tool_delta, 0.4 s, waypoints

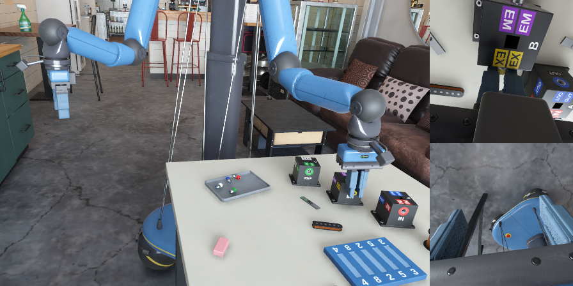R -449 314 925, -1 100 -5, -51 4 86, 94. L 377 408 688, 10 100 -1, 99 -10 -3, 11. Base. Camera 463, 2 40 92, 100 -6 0

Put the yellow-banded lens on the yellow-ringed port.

R500500500 L496501500515500500496 B500500500
